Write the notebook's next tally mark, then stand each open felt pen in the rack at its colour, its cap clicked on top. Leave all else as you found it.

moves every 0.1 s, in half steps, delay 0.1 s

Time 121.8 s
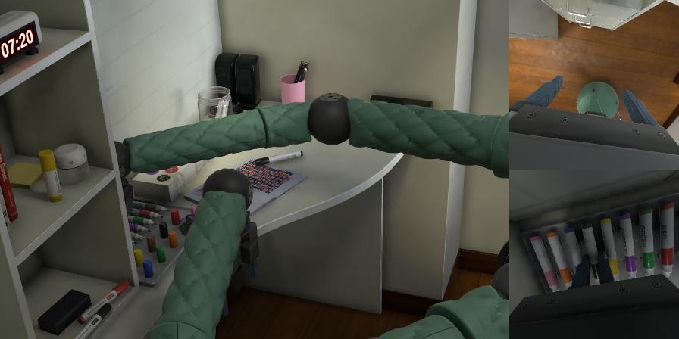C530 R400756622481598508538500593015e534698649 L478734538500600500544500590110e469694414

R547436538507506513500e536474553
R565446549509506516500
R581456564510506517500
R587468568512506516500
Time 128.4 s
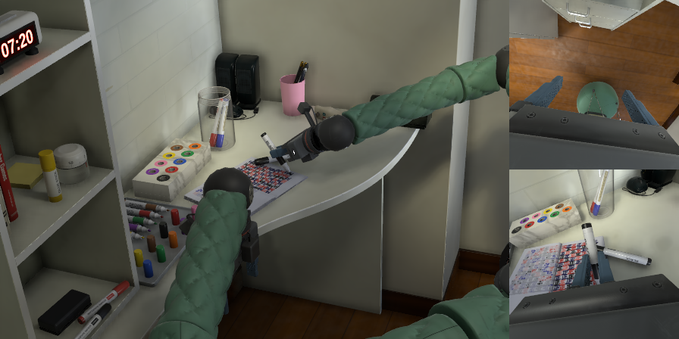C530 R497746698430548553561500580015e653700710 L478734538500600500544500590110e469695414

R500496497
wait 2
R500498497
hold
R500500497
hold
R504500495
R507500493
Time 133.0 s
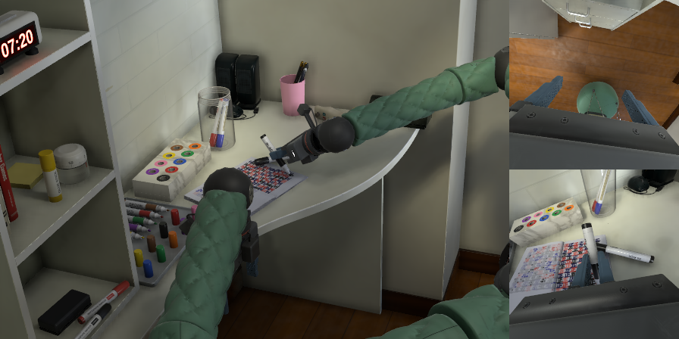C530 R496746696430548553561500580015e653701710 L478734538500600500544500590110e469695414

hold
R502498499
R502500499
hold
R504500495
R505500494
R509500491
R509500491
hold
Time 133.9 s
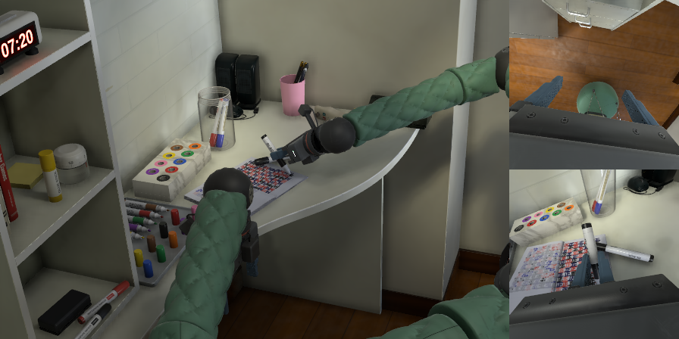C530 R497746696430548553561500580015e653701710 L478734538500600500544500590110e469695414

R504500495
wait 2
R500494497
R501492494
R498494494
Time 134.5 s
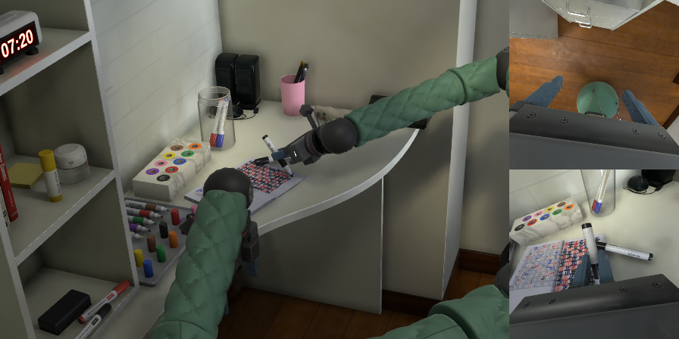C530 R498746695430548553561500580015e653701710 L478734538500600500544500590110e469695414

R498498494
hold
R500498497
hold
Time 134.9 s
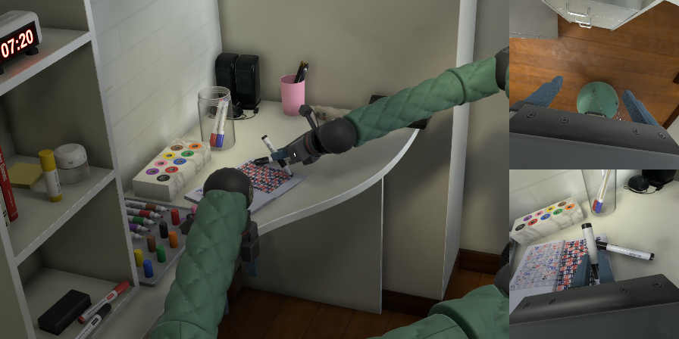C530 R497746695430548553561500580015e653701710 L478734538500600500544500590110e469695414

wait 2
R500498497
hold
R500500497
hold
R503500500
R505500504
R507498507
R510498507
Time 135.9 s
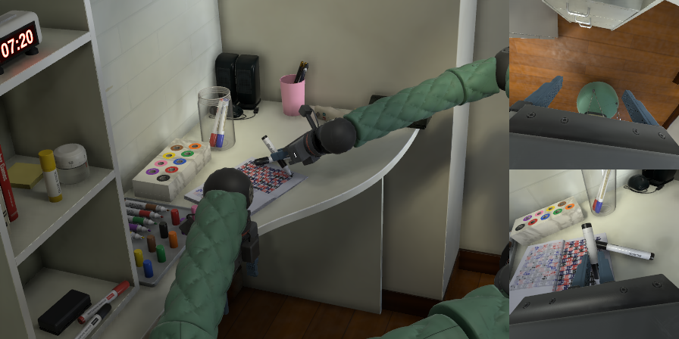C530 R497746695430548553561501580015e653701710 L478734538500600500544500590110e469695414

R509500506
R507500507
R507498507
R507498507
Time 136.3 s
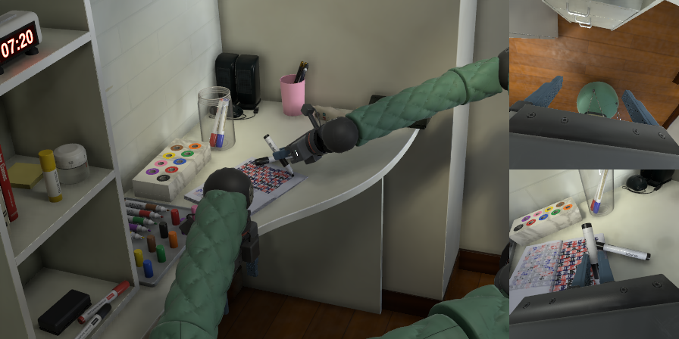C530 R499746697430548553561501580015e655701710 L478734538500600500544500590110e469695414

hold
R503498500
hold
hold
R500488497
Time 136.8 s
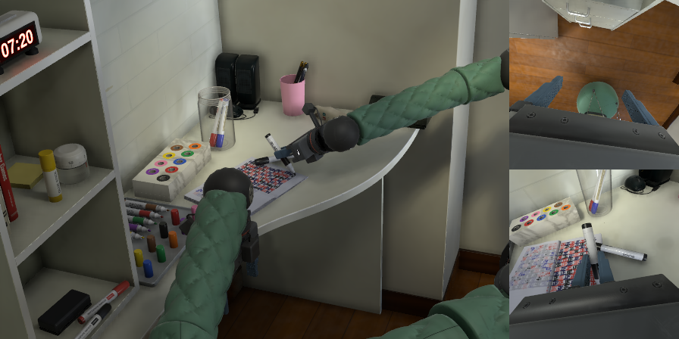C530 R500746698430548553561500580015e656701710 L478734538500600500544500590110e469695414

R499476498503496498500
R489460495514488492500
R477452492527478486500
R459452485542466477500
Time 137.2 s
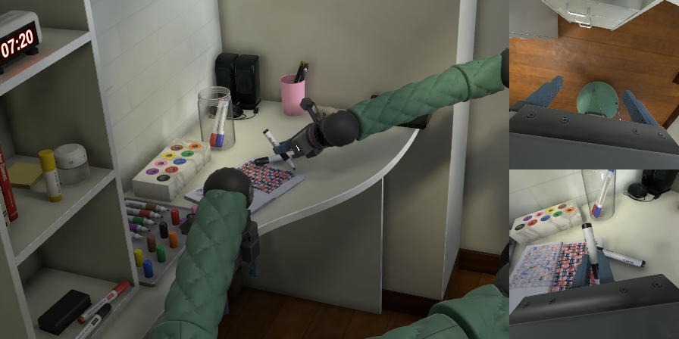C530 R498741697429548552556493583015e656700710 L478734538500600500544500590110e469695414

R447462482552458470500e451478504
R438468479561454468500e437476501
R435472478562454470500e437474501
R434476477564454469500e433476499
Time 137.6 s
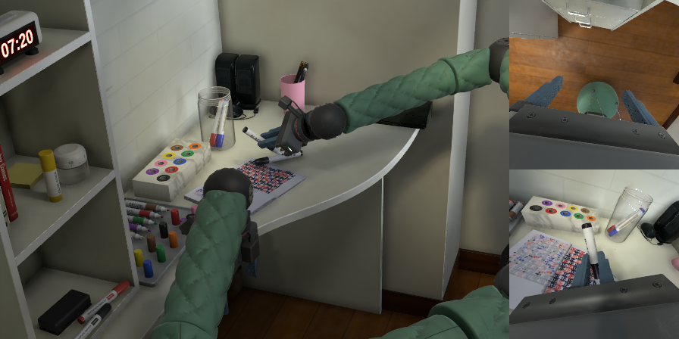C530 R487734694424544548525452584015e648695710 L478734538500600500544500590110e469695414

R433478479567454469500e433474497
R435480478566456472500e435472495
R434482477569456472500e431468493
R434480477570458474500e426464490
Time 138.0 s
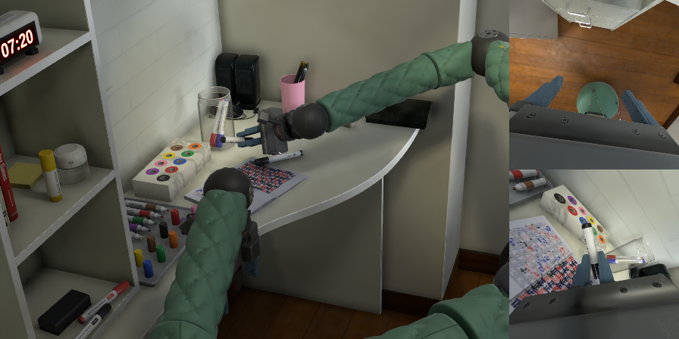C530 R473731690418540542488417555015e637689710 L478734538500600500544500590110e469695414

R434480477568460475500e430456489
R436486477570460477500e428462486
R435484478571462478500e425458482
R435484478574462479500e426454480
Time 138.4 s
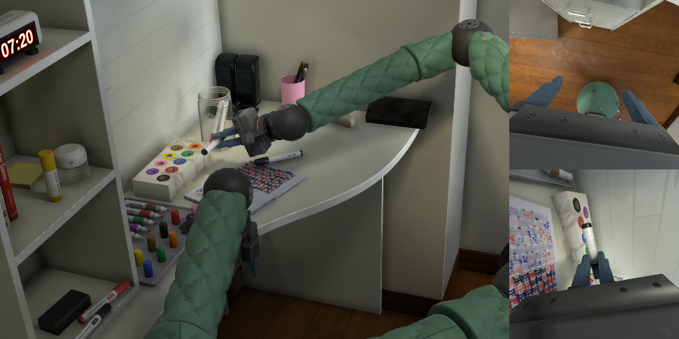C530 R459728686414535536463407502015e624681708 L478734538500600500544500590110e469695414

R435486478574464479500e422450475
R434488477575464480500e420450472
R434488477574464483500e420454469
R435490478577466484500e417454464
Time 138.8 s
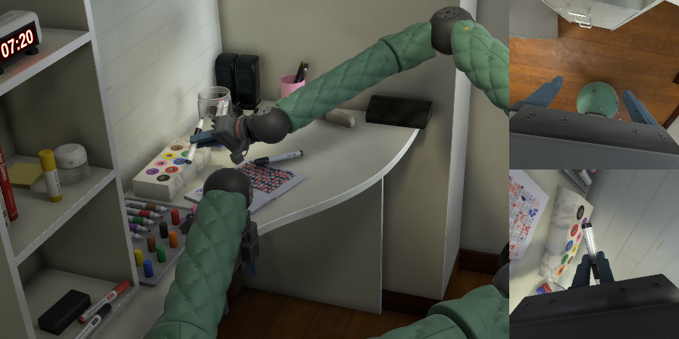C530 R445726682410530530458427446015e611670703 L478734538500600500544500590110e469695414

R436492480575468485500e417460461
R436496480575470488500e425488468
R440504479573472489500e429502470
R454514484562476490500e441526481
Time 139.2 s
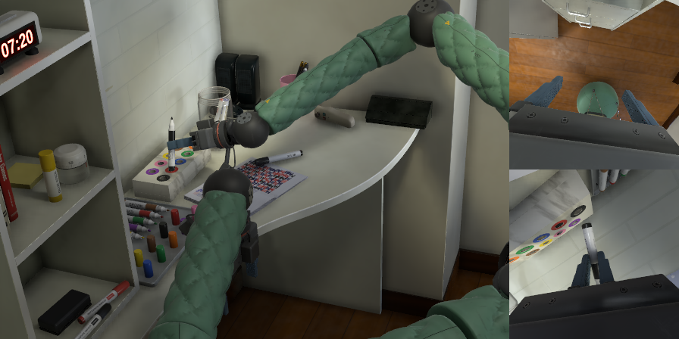C530 R431726678406525524469472409015e597662697 L478734538500600500544500590110e469695414

R466520487547482493500e456534487
R484522495526490498500
R495514496510496500500
R502506499
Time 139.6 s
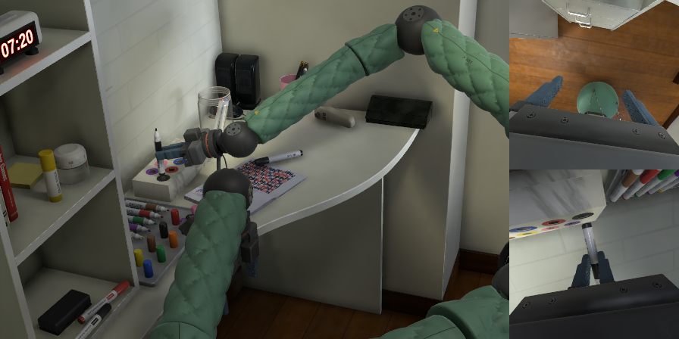C530 R424730675405523520479500402015e590665694 L478734538500600500544500590110e469695413

hold
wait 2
R503498500
R504498502
hold
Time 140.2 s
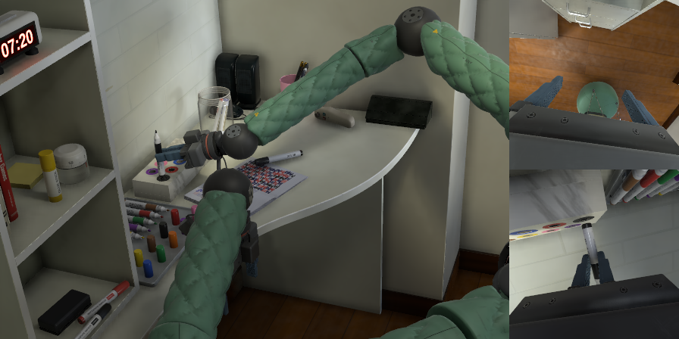C530 R424731675405523520479500402015e589666694 L478734538500600500544500590110e469695413

hold
R503496500
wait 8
R503498498
R503500498
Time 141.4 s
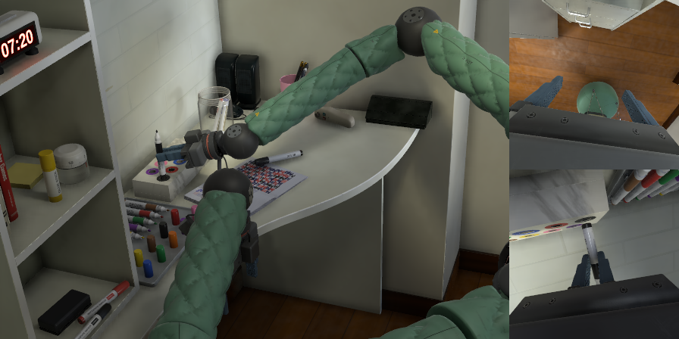C530 R425731676405523520479500402015e590666694 L478734538500600500544500590110e469695413

R503504498
R503508500
R503510500
R502508499
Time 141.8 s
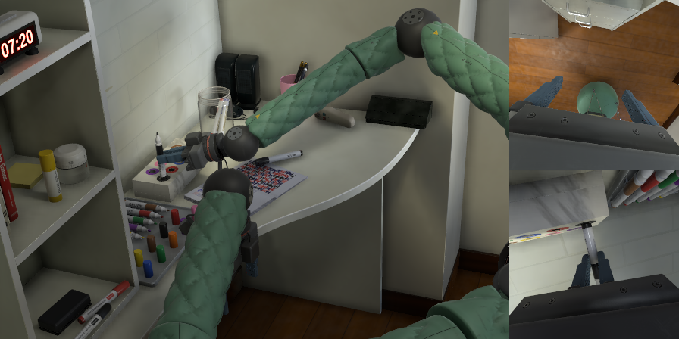C530 R425733676405523520479500402015e590667695 L478734538500600500544500590110e469695413

R502508499
R502508499
R503510500
R502508499
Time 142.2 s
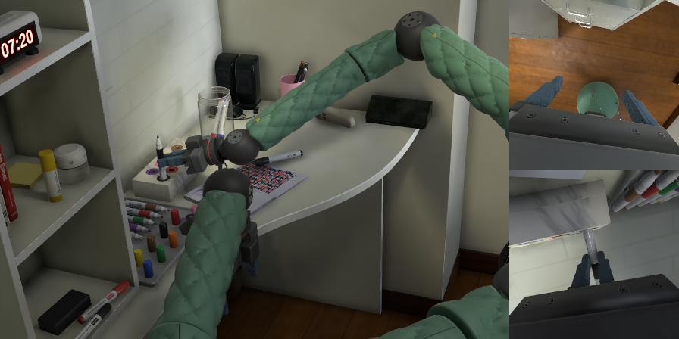C530 R425735676405523520479500402015e589669695 L478734538500600500544500590110e469695413

R502508499
R502508499
R503510500
R503510500
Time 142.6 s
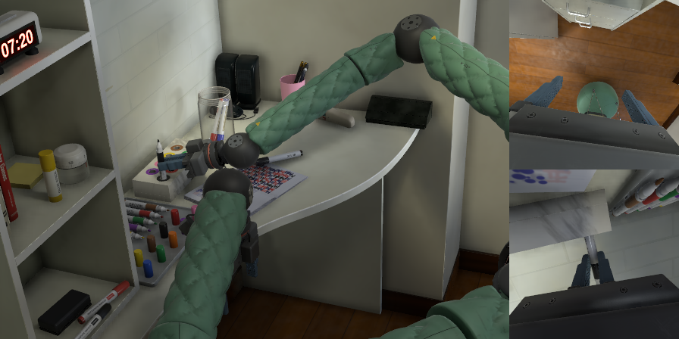C530 R425738676405523520479500402015e589671695 L478734538500600500544500590110e469695413

R503510500
R502508499
R502506499
hold
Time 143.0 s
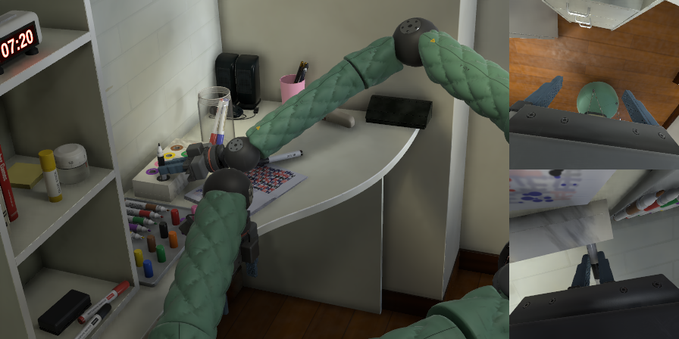C530 R425740676405523520479500402015e589673695 L478734538500600500544500590110e469695413

hold
hold
R503496500500500500510
R503498500500500500506
hold
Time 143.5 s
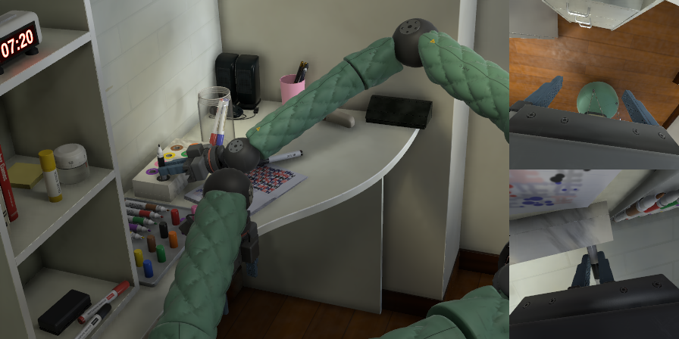C530 R425741676405523520479500402018e588674695 L478734538500600500544500590110e469695413

hold
R504494499
R512492496
R523488494501502502500
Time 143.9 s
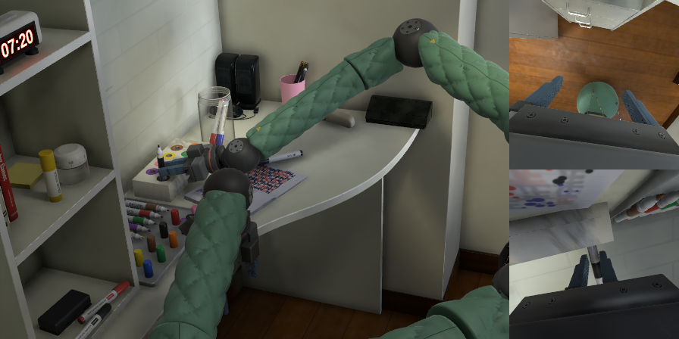C530 R425741676405523520479500402021e589674695 L478734538500600500544500590110e469695413

R536480489503506508500
R541476485505516516500
R532476479506532528500e476538495
R513482473505546531500
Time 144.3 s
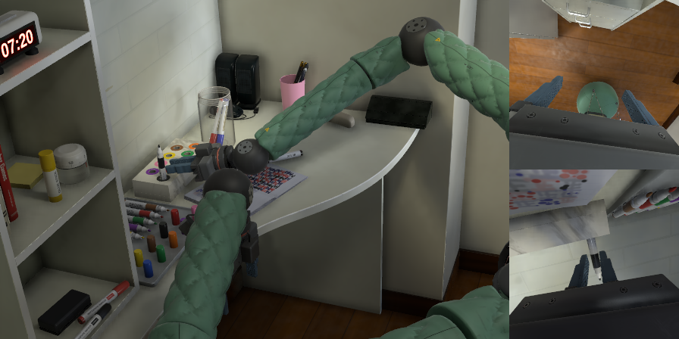C530 R431738674405517526474501403021e593674697 L478734538500600500544500590110e469695413

R498492470501558519500
R490500473494564499500
R489506471484562477500
R488514469474550457500
